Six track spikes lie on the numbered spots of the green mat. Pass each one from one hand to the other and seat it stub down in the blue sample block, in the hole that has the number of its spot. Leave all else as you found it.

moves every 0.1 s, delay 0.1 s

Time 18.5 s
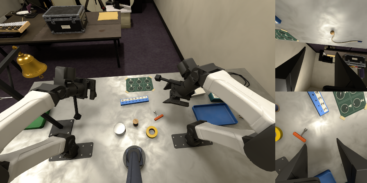C553 R532629340477594527510475596075 L431634347514570570402499520075

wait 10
R495499501501495499500 L504500501499501500500
R490497502502488498500 L508499501498502500500
R484494503505479497500 L512497502498503500500
R480491505507472496460 L514494503499504500500
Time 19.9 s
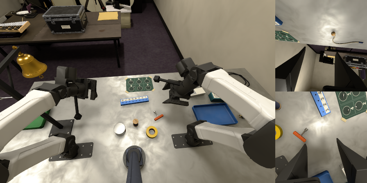C553 R530629340477594525497473596075 L434635347516571569403500522075

R478491506510465495460 L516493503500505500500
R477493507511461494460 L518493502499505501460
R477494507512458494466 L519494501499505501460
R477496508512457494500 L520494501498505501460
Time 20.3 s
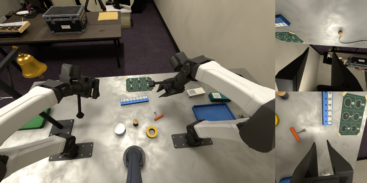C553 R522627341473593525451465580012 L440633347520572567404499529037

R478498509512458494500 L519494501498505500477
R478500510512458494500 L518494501499505500500
R478501512513458494500 L518494501499505501500
R478503515513458494500 L519495500499505501500
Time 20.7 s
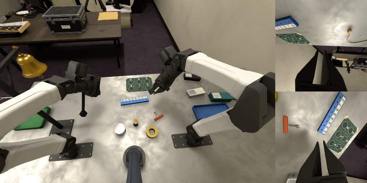C553 R514628345468592522413462531012 L448632347525573563407500537014

R480504518514459494500 L520496500498506501500
R481506521515459494500 L519496498498506501500
R482506524515459495500 L518496499499506502500
R481507528515459494500 L518496500499507503500
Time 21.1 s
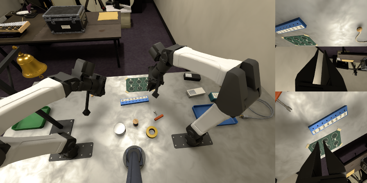C553 R509631353464591521408470476012 L454631347529575560410499544014

R481508532516459494500 L518497501499507503500
R481509535517460494500 L518498501498507503500
R481510537517461495500 L518498500499507503500
R479511539517461494500 L518498499499508504500
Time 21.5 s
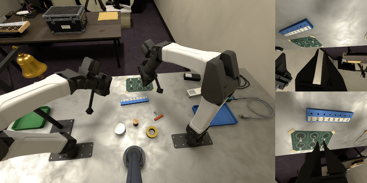C553 R503635366461590522431487429012 L461631347532577556415498552014

R476513538517461494500 L518499499499508504500
R475516537516462494500 L518500499498507503500
R478518532513467495500 L516501499499506503500
R483518525509475495500 L514500499499505503500
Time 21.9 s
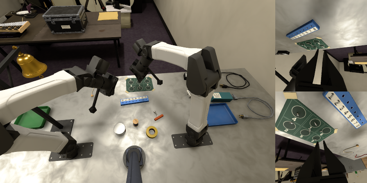C553 R497640377459589521464506407012 L466631346534579552419496558014

R490517514504485496500 L512500499499504502500
R495517506501493497500 L510499499499504502500
R498515501499498498500 L508499499
R499511499499499499500 L507499499500503502500
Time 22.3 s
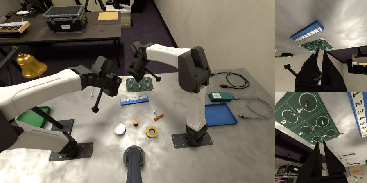C553 R495644381461590519476510403012 L470631345535580549422496562014

R500509498
R501509497498499498500
hold
hold
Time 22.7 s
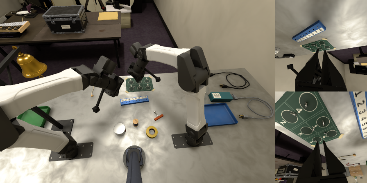C553 R496645380461590519476510403012 L471631345535580549422496563014

R500506499
hold
hold
hold
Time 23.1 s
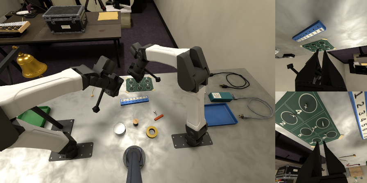C553 R496646380461590518476509403012 L471631345535580549422496563014

R500510497499500498500
R501516496498500497500
R501522495498500496500
R501524494497499495500
R500524493
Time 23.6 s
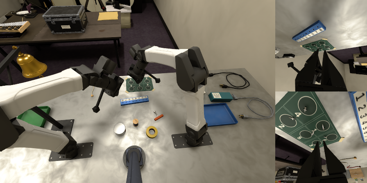C553 R496650380464592517477509403012 L471631345535580549422496563014

R501522494497499496500
R501519494
R501516495498499497500
R501513495499499497500
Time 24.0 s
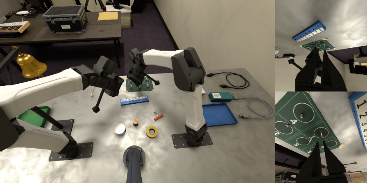C553 R496654378466593515478508403012 L471631345535580549422496563014

R501512496
hold
R501509497
hold
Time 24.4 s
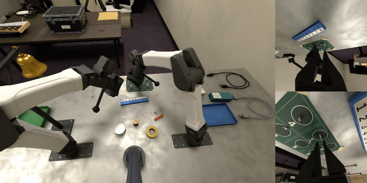C553 R496655378467593515478508403012 L471631345535580549422496563014

hold
R501509497498499499500
R500511497497498499500
R500513497 L501499501
R500513497497498498500
R500510497
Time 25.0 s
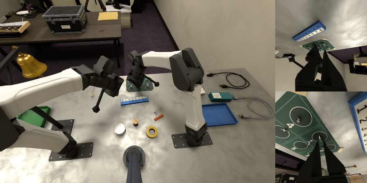C553 R496657377467593513479506402012 L471631345535580549422496563014

hold
R501506499
R500504499499499500500
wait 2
R501502499500500500495
R501500500
hold
